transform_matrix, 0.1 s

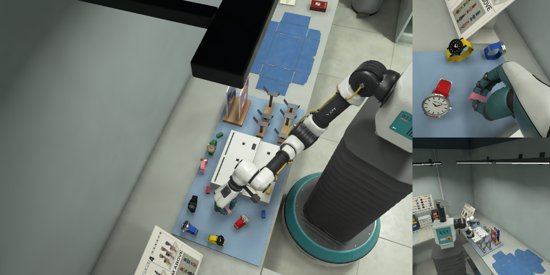R 546 -363 72, 2 13 -99, 91 -42 -4, 10, tips 15 35 124, 24 59 126, 6 60 125, -9 40 59, -21 39 53. Base. Camera 870 -93 1397, -34 -36 -87, -63 77 -7
matrix: 0.424 0.906 0.019 0.546 0.896 -0.422 0.135 -0.363 0.130 -0.040 -0.991 0.072; gripper: 0.010; thumb: 0.015 0.035 0.124; index: 0.024 0.059 0.126; middle: 0.006 0.060 0.125; ring: -0.009 0.040 0.059; little: -0.021 0.039 0.053
base: 0.000 0.000 0.000

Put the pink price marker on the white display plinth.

matrix: 0.156 0.986 -0.065 0.508 0.982 -0.148 0.117 -0.356 0.106 -0.082 -0.991 0.083; gripper: 0.000; thumb: 0.017 0.047 0.120; index: 0.023 0.052 0.124; middle: 0.006 0.055 0.123; ring: -0.010 0.040 0.058; little: -0.021 0.040 0.052
